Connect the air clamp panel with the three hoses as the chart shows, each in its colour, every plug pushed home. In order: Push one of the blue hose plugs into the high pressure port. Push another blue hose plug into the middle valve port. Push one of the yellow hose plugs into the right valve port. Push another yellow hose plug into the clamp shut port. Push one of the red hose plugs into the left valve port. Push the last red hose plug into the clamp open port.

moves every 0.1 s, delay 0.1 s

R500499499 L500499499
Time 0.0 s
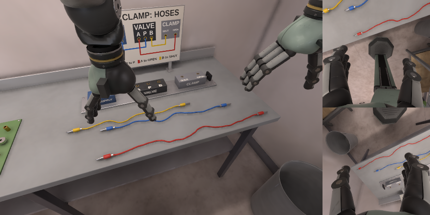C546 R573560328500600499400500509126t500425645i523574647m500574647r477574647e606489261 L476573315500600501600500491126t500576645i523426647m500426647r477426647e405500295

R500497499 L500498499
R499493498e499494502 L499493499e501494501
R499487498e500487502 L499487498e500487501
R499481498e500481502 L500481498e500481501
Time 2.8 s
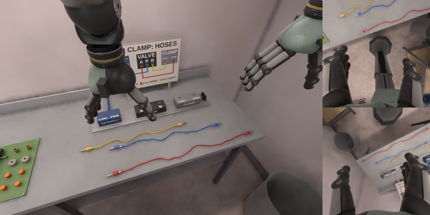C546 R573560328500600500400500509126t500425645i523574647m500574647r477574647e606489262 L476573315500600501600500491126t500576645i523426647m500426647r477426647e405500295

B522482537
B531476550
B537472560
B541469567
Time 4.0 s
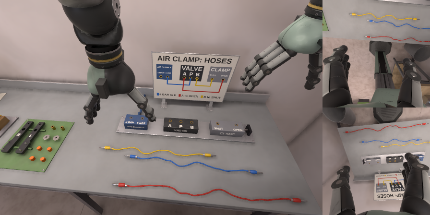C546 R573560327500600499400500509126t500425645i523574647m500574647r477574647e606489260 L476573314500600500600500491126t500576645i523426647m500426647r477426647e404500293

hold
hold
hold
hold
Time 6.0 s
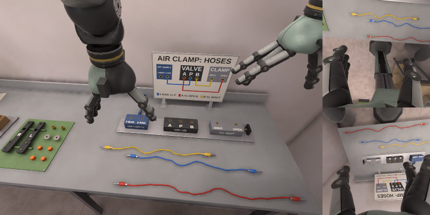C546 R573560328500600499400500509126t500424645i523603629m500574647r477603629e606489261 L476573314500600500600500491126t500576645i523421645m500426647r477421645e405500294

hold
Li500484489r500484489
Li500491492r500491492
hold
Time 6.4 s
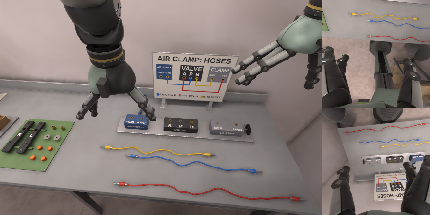C546 R573560328500600499400500509126t500424645i523603629m500574647r477603629e606489261 L476573314500600500600500491126t500576645i523400632m500426647r477400632e405500294

hold
hold
R502499498 Li500499500r500499500
R508498497501501500500
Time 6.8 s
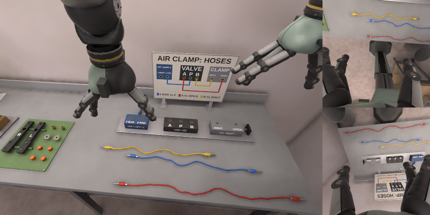C546 R574560328500600499400500509126t500424645i523603629m500574647r477603629e606489261 L476573314500600500600500491126t500576645i523397629m500426647r477397629e405500294

R516497496503501500500
R524496495504502500500
R532496492505502500500e515502479
R538498490506502500500e518504473
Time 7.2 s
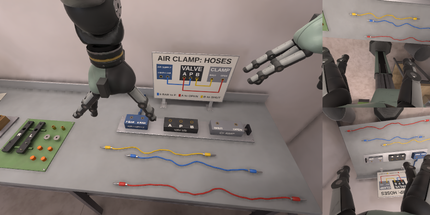C546 R584559326499600505401499511126t500424645i523603629m500574647r477603629e612490254 L476573314500600500600500491126t500576645i523397629m500426647r477397629e405500294

R542500487507503500500e523509470
R544503484507502501500e526514468
R543507483507501501500e527519467
R541513482507501502500e527525466
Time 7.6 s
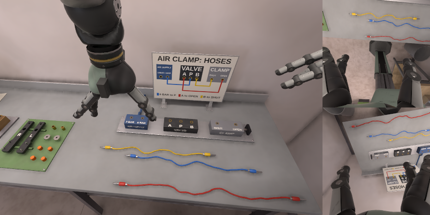C546 R602561321498599515401495514126t500424645i523603629m500574647r477603629e624497239 L476573315500600500600500491126t500576645i523398629m500426647r477398629e405500295

R535519482507500503500e528531467
R528525483507498503500e527536469
R519530486507495504500e526542473
R508533490508493505500e524547479
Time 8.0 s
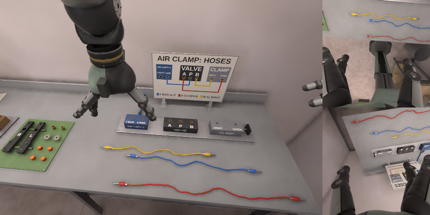C546 R615572315490596526401488509126t500424645i523603629m500574647r477603629e637513225 L476573315500600500600500491126t500576645i523398629m500426647r477398629e405500295

R497534495508492505500e520548486
R487534500507490505500e517549494
R477532505508488504500e514550502
R469528509508487504500e511546507
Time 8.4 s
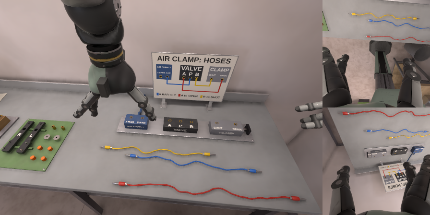C546 R610587316478591535403479491126t500424645i523603629m500574647r477603629e644536221 L476573315500600500600500491126t500576645i523398629m500426647r477398629e404500295

R462524510508486504500e507544514
R458519511509486503500e504541517
R456514511509486502500e503537519
R458510509508486502500e501531522
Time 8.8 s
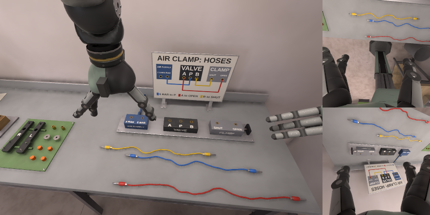C546 R592596321465585540408477468126t500424645i523603629m500574647r477603629e647554228 L476573315500600500600500491126t500576645i523398629m500426647r477398629e404500295

R460505509508487501500e498527521
R464503506507489500500e497523522
R470501504506491500500e497516519
R477500503504493501500e498511512
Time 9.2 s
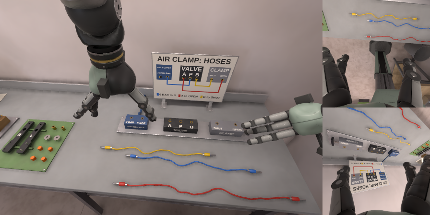C546 R576598324457580542415481450126t500424645i523603629m500574647r477603629e646563237 L476574315500600500600500491126t500576645i523398629m500426647r477398629e405500295

R485499501503496501500e498507509
R492498499502498500500e499504505
Re499503504
hold
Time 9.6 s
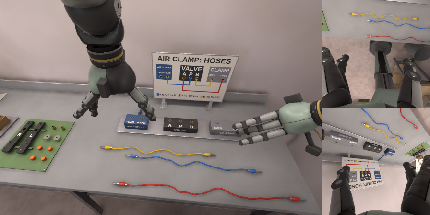C546 R572597325455579542418482446126t500424645i523603629m500574647r477603629e645565239 L476573315500600500600500491126t500576645i523398629m500426647r477398629e405500295

R499499499
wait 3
R498499498
hold
hold
R501506498498497497500t500501500m500499500e499501509 L498508501501496501500t500499500m500502500e503498500
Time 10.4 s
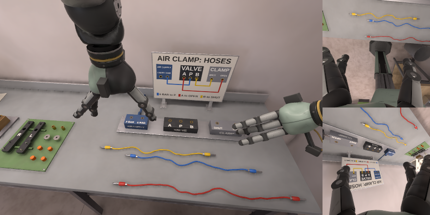C546 R572597325455579542418482446126t500424645i523603629m500574647r477603629e645565239 L476573315500600500600500491126t500576645i523398629m500426647r477398629e405500295

R504514499496494493500t500505500m500495500e497503517 L498518504502493502500t500495500m500505500e507495500
R505518500495492491500t500508500m500492500e495505522 L499524506503490503500t500492500m500508500e511493500
R505519500494492491500t500510500m500490500e495502523 L498527507503488504500t500490500m500510500e514492500
R505518500494492491500t500510500m500490500e496494521 L498527507504487504500t500490500m500510500e517492502
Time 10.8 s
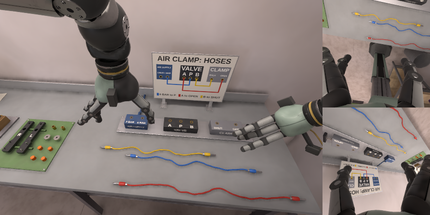C546 R575605325461586532422487438116t500432645i523603629m500566647r477603629e644565246 L476583318494600503600506506116t500568645i523398629m500434647r477398629e409497294

R505517500495492490500t500509500m500490500e497486519 L498525506504486504500t500491500m500511500e518494504
R504516499495492490500t500508499m500489499e497482518 L498525505504486504500t500493500m500511500e520496506
R504516499495491490500t500506499m500489499e496481519 L497525505504487504500t500494500m500511500e520501510
R504516500495491490500t500506500m500489500e494481521 L497525506504487504500t500494499m500511500e519506514
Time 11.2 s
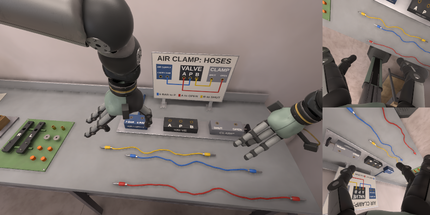C546 R577613325470593520429493429094t500442645i523603629m500553646r477603629e642558254 L475595321487599507596511527094t500559646i523398629m500447647r477398629e417496297

R504516500494492490500t500507500m500489498e493482522 L498524506504486504500t500493499m500511496e519510516
R503516500494492490500t500508500m500489493e491483523 L498523506504486504500t500492499m500511492e519511515
R503516500495492490500t500509500m500489489e490484523 L498523506504487504500t500492500m500511488e519511515
R503515499495492490500t500509498m500489486e489485523 L498523505503487504500t500491499m500510487e520512515
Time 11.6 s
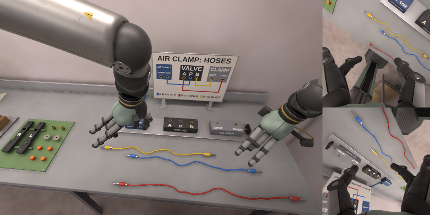C546 R580620325482598510438497422072t500449645i523603629m500538640r477603629e639551262 L474605324479597509587515547072t500551645i523398629m500462640r477398629e426500303

R503515498494491490500t500509495m500490490e488486524 L499523505503487504500t500491496m500510491
R503515499494491490500t500509493m500490495e486486525 L498523505504487504500t500490492m500510495
R503515500495492490500t500509490m500491499e484488525 L498522506504487504500t500491489m500509498
R503515500495492491500t500509487m500495499e483488524 L498522506504486504500t500491487m500505500
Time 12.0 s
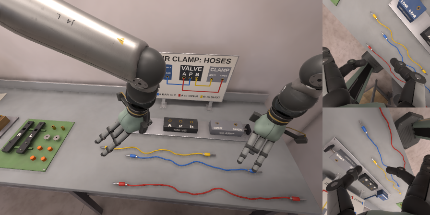C546 R583628325496600500448498414049t500460639i523603629m500526631r477603629e633545272 L474615327471595508575517564048t500540639i523398629m500474631r477398629e435506309

R503515500495491491500t500510490m500496500e481491525 L498523505504486504500t500491490m500504500
R503515500495492490500t500509494e479491526 L498523505504487504500t500491494
R503516499495492490500t500507498e477489526 L498524506504487504500t500492498
R502515499495491491500t500506500m500499500e476490525 L498523506504487504500t500493500
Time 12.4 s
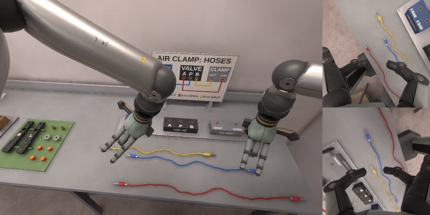C546 R585635325511599492459497409034t500471628i523603629m500523631r477603629e625540282 L473626330463593507558518579034t500529628i523398629m500478631r477398629e443514314

R502516499495491490500t500500501m500499499e475492525 L498524506504486504500t500499500m500504499
R503517499495491490500t500504501e473493525 L498524506504487504500t500496499i500502502m500510496r500502502
R504517500495492491500t500503500e470494525 L498525506503487504500t500498500i500500499m500499500r500500499
R503517500495492491500e470496524 L498525507503487504500t500497500i500501500m500502499r500501500
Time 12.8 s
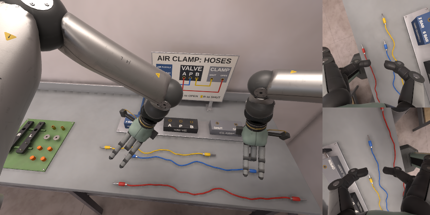C546 R588642325527595487472495404030t500474629i523603629m500522630r477603629e614536292 L473637333456590503539516591024t500525628i523399630m500483628r477399630e451524318

R503518499495492490500m500501501e470501523 L498526507504487504500t500499501i500498498m500494502r500498498
R504519499495491490500e470507522 L498528507504487504500
R505520498495491491500e472513520 L497530508504487504500i500496496r500496496
R506521498496493492500 L498529508503490503500i500496496r500496496
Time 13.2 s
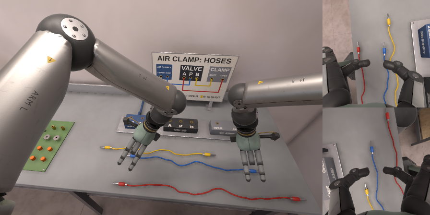C546 R591651325542589484483490402029t500476629i523603629m500522631r477603629e602539301 L472649337451587498519513597029t500524629i523400631m500478630r477400631e458536321

R506521499497495493500 L498527507502494502500
R505519499498497496500 L498522505501497501500
R505514498 L498516503
R503508498 L498509501
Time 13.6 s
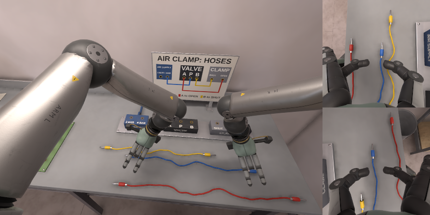C546 R594660325549586483487488402029t500476629i523603629m500522631r477603629e597545304 L472660340449586495512513598029t500524629i523400632m500478630r477400632e462546321

hold
hold
hold
hold
hold
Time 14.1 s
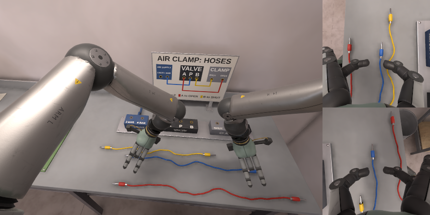C546 R594660325548586483487488402029t500476629i523603629m500522631r477603629e597546305 L472660340449586496513512598029t500524629i523400632m500478630r477400632e462546322

hold
R499498500 L499498498
hold
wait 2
R506509498 L495510501
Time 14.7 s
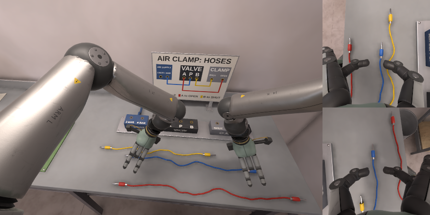C546 R594660325548586483487488402029t500476629i523603629m500522631r477603629e597546305 L472660340449586496513512598029t500524629i523400632m500478630r477400632e462546322

R514519497 L491522502
R521529496 L489532504
R524534497 L487538505
R522535496e509532495 L488539503e499536499
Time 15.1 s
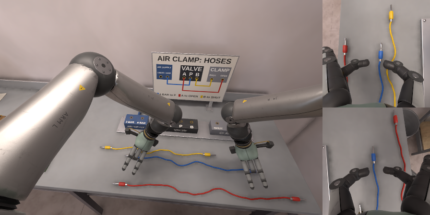C546 R601670325548586483487488402029t500476629i523603629m500522631r477603629e600554304 L468671342449586496513513598029t500524629i523400632m500478630r477400632e462557322

R517531496e510533493 L490534502501500500500e498535498
R511525496e505529495 L493526501
R505517498e500519497 L496517500e500519497
R501509498 L498509499e499513498
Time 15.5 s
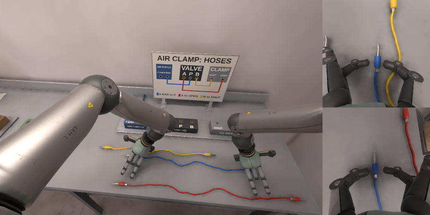C546 R608683324548586483487488402029t500476629i523603629m500522631r477603629e603565301 L465684344449586496512512599028t500523628i523400632m500478630r477400632e461568321

L497508497
hold
Rt500501500m500498500 Lt500499502i500497497m500501500r500497497
Rt500504500m500495500 L498507497t500496502m500505500
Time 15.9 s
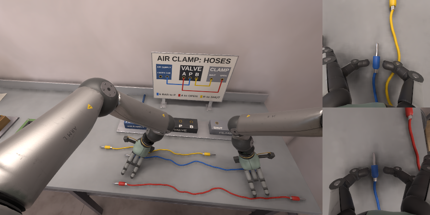C546 R608685324548586484488488401029t500476629i523603629m500522631r477603629e603566302 L465684345449586499513509599027t500522627i523400632m500478630r477400631e460568322

Rm500495500
Rt500504500m500495500 Lt500497502m500505500
Rt500504500m500495500 Lt500497502m500505500
Rm500495500 Lm500505500
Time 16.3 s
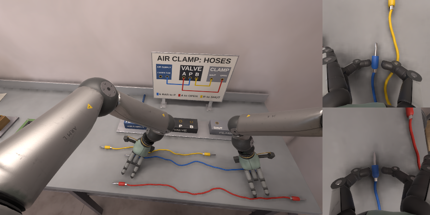C546 R608685324548586484488488401020t500479629i523603629m500517631r477603629e603566302 L465684345449586499513509599020t500520627i523401632m500483630r477400631e460567322

Rt500503500m500495500 Lt500497501m500505500
Rt500504500m500495500 Lt500497501m500505500
Rt500504500m500495500 Lt500497501m500505500
Rt500500499m500499499 Lt500498500i500497497m500506497r500498498
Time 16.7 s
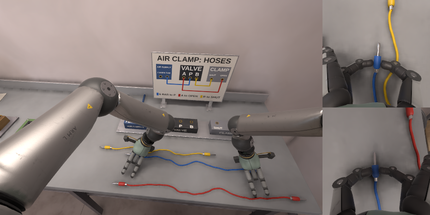C546 R608685324548586484488488401012t500483630i523603629m500512631r477603629e603566302 L465684345449586499513509599013t500519627i523401632m500488631r477400631e460567322

Rt500507495i500497503m500487491r500497503 Lt500489495i500499499m500518488r500501500
Rt500515490i500494505m500476481r500494505 Lt500481489i500502502m500528477r500503503
Rt500520485m500470473 Lt500478488i500505504m500529475r500506505
Rt500520485i500494505m500470474r500494505 Li500506504r500507506
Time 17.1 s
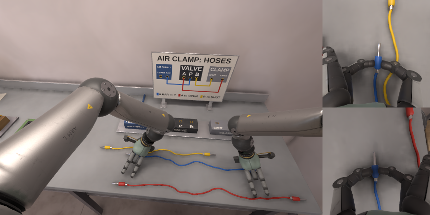C546 R608684324548586484488488401010t500483629i523599632m500511630r477599632e603565302 L465684345449586498512509599010t500518627i523403634m500490629r477401632e460568322

Rt500519487i500494505m500472479r500494505 Lt500478487i500506504m500530475r500508506
Rt500516490i500494505m500476484r500494505 Li500505504r500509506
Rt500513492i500493505m500481488r500493505 Lt500478487i500507504m500531474r500508506
R498498500t500511493i500493505m500483489r500493505 L497505495
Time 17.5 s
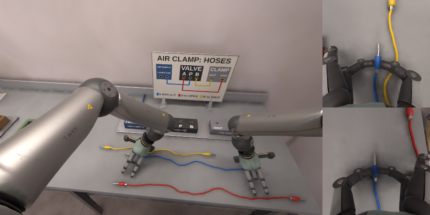C546 R608684324548586484488488401009t500484629i523593637m500511631r477593637e603565302 L465684345449586497512511599010t500517627i523410639m500490630r477404635e460568322

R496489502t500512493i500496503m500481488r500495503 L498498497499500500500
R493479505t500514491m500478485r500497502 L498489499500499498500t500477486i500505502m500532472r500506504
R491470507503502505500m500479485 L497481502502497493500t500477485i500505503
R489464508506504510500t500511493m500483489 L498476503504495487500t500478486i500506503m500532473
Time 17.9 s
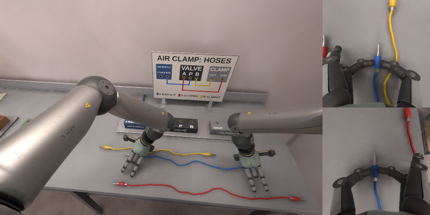C546 R606678325547587484488488401009t500483629i523588641m500510631r477586642e606559300 L465681344452588496511511599009t500516629i523417643m500489631r477412641e454562323

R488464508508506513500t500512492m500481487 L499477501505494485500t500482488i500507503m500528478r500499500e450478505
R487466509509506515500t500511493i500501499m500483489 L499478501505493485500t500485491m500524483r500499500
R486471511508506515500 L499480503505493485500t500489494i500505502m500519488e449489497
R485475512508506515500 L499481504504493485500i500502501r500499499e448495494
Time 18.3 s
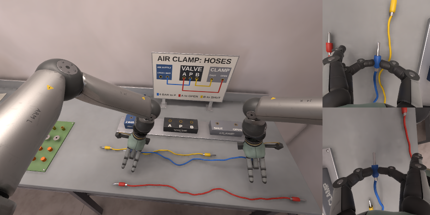C546 R601664330527596492481497402009t500483629i523586642m500510631r477586642e619550290 L465672346472596499503502600009t500516629i523424646m500490632r477414642e432554324

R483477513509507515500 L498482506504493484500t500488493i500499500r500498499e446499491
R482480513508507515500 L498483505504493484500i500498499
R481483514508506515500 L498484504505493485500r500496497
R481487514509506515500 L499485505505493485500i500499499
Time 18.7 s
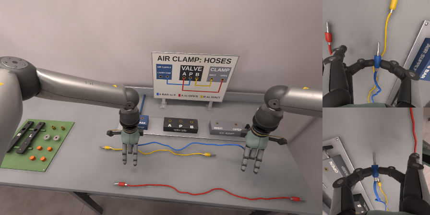C546 R592655336505600502471503404009t500483629i523584643m500510631r477586642e628547281 L465665348495600504492495600009t500516629i523424646m500490632r477415642e410553318

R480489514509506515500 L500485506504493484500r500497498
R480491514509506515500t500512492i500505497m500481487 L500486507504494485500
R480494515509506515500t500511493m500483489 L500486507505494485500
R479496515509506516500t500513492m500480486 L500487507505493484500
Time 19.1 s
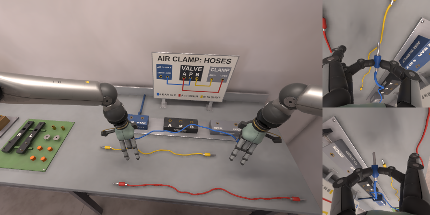C546 R583651343483597516461508408009t500483629i523585643m500510631r477586642e633550274 L466658352517598512481492598009t500516629i523423645m500490632r477415642e394553310

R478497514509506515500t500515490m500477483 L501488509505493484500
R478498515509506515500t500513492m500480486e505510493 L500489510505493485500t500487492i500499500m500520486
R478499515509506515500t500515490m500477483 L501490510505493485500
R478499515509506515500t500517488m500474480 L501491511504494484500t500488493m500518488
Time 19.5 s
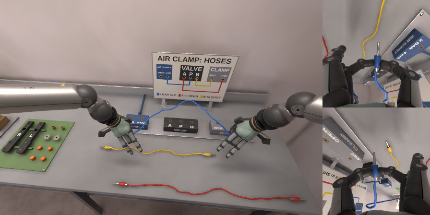C546 R573650351464588530450509414009t500484629i523588640m500510631r477586642e636555270 L467653357537590522468490594009t500516629i523423645m500490632r477414642e383556301

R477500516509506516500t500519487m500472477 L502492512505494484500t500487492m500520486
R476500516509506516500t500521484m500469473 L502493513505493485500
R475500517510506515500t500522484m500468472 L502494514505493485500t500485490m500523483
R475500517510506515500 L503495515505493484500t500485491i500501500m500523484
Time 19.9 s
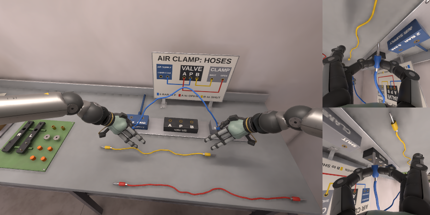C546 R562649359448573545441507420009t500484629i523589640m500510631r477586642e636563269 L469649363554577532457492590009t500516629i523422645m500490632r477414642e377561294

R474500518509506515500 L503497515505493484500m500523483e496513493
R471500519509506515500 L503498517505493485500t500483489m500526480e499514496
R467500522508505512500 L503499517505493485500t500481487i500499500m500528477e502516499
R464501525506504510500 L504500519505493485500t500479485m500531473
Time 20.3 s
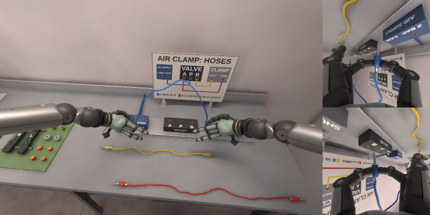C546 R550649368439554558433503426009t500484630i523589640m500510631r477586642e632572273 L470648371566561544447498585009t500516629i523423645m500490632r477414642e375568291

R461501530503503506500 L506501526505495488500t500477483m500533470
R461504531e468513534 L507503532503497492500
R465506531e466510533 L507506534t500479484i500501500m500532472
R473510528e467511528 L507509533501499499500t500481486m500530475r500498499
